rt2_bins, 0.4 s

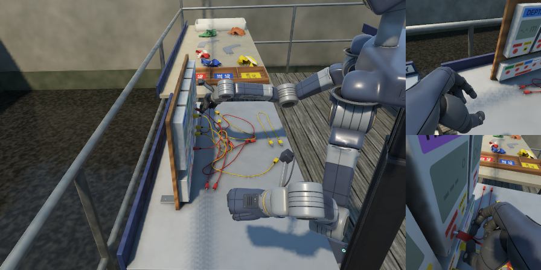R 705 -88 180, 51 16 -85, 35 -93 4, 3, tips 19 32 108, 21 55 110, 7 46 63, -10 43 56, -22 42 51. L 298 463 244, 23 -57 -79, -94 -34 -3, 15, tips 15 -26 124, 15 -68 126, 7 -43 74, -10 -40 66, -22 -39 59. Base. Camera 125 1006 809, 40 -75 -53, -89 -45 -3

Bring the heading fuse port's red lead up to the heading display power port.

0 129 128 137 128 128 128 255 129 130 126 128 127 127 128 128 128 128 128 128 128 128 128 128 128 128 128 128 128 216 128 128 128 128 128 128 128 128 128 128 128 128 128 128 128 128 128 128
